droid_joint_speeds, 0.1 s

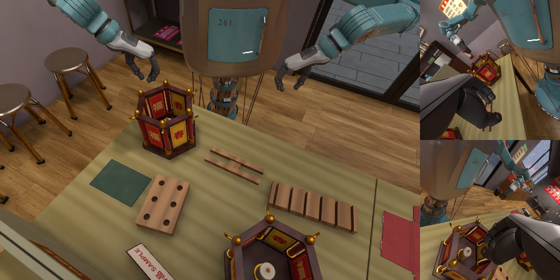R joints 47 84 -34 122 118 -74 -51, 341 -297 1066, 0 0 -100, 10 100 0, 8, tips 16 37 123, 24 60 125, 6 59 124. L joints 81 59 -75 125 102 -63 -30, 360 141 1033, 0 0 -100, 2 100 0, 30, tips 15 -25 125, 24 -69 125, 7 -69 125. Torso joints 342. Base. Camera 907 -156 1500, -60 6 -80, 7 100 3

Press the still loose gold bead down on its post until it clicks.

[-0.04, -0.13, -0.02, 0.09, 0.06, -0.23, -0.41, 0.96, -0.005, -0.015, 0.008, 0.000, 0.011, 0.002, 0.000, 0.010, 0.004, 0.01, -0.01, 0.00, -0.01, 0.01, -0.01, 0.00, 0.69, 0.000, 0.000, 0.000, 0.000, 0.000, 0.000, 0.000, 0.000, 0.000, -0.003, 0.000, 0.000, 0.00]
